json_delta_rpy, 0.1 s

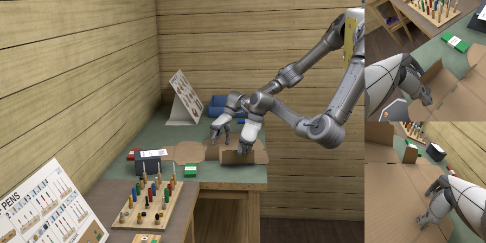R 675 -122 19, 1 0 -100, 77 63 1, 41, tips 12 11 134, 16 90 136, 7 47 78, -11 44 70. L 564 118 74, 20 -44 -87, -23 -89 40, 23, tips 15 -23 122, 17 -78 125, 6 -47 80, -11 -43 71. Base. Camera 500 1900 720, 17 -95 -27, -99 -16 -5

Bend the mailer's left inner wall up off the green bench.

{"right": {"position": {"x": -0.1, "y": 0.4, "z": 0.2}, "grip": 0.46}, "left": {"position": {"x": -0.7, "y": 5.7, "z": 11.4}, "grip": 0.23, "index": {"index_x": 0.5, "index_y": -1.1, "index_z": -0.3}}}
